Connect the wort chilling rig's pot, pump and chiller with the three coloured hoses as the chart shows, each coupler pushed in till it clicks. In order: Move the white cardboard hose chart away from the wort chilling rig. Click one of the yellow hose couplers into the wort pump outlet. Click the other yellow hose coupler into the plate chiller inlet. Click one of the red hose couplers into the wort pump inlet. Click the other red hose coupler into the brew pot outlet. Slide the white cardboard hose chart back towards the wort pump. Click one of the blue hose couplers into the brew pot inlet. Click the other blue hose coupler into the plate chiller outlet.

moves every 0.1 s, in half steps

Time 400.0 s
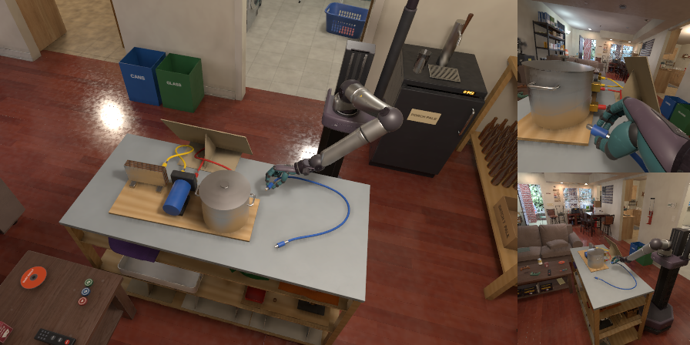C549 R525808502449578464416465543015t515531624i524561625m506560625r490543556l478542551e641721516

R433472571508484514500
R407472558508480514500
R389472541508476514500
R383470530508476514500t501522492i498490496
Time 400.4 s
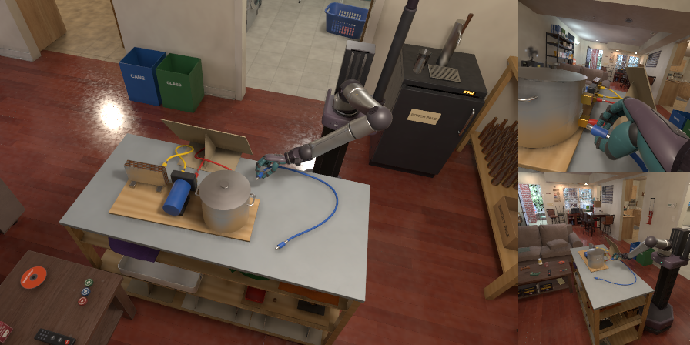C549 R512803512446576463416456532015t515531624i524561625m506560625r490543556l478542551e625717515

R381468525508476516500t502525491i498488496m500487494
R387474524508478514500t502527489i498487495m499486493
R403486527504484511500t502529488i498486495m499485493e398508514
R425496527503490507500e421516511
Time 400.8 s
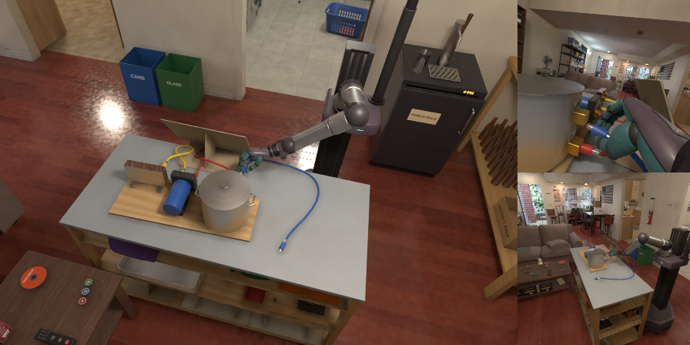C549 R493799516445573460417449520014t515532624i523561625m506560625r490543556l478542551e604716517

R446504521t502528488e445522506
R466506513t501522492i499489496m500488494e465514505
R483504507t501519493i499491497m500489495e480508504
R493502505e492504501
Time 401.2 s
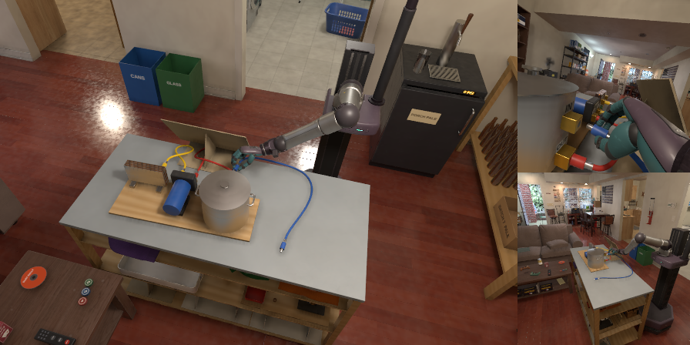C549 R485800519445573459417447518014t515532624i524561625m506561626r490543556l478542551e596718518

Re497504499
hold
hold
hold
R501498502500498500500
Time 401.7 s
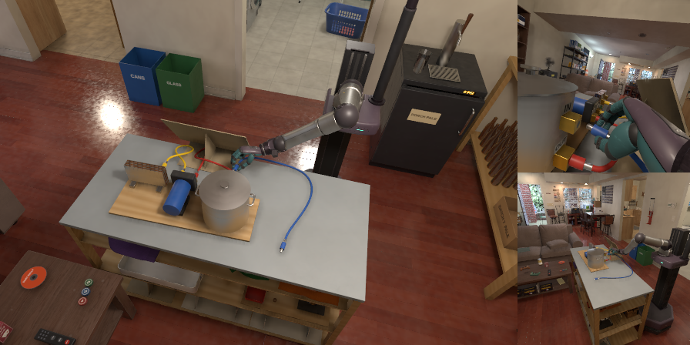C549 R485800519445573459417447518015t515531624i523561625m506560626r490543556l478542551e596718518

hold
R502498499503494501500
R501496497505492502500
R500496496508488505500
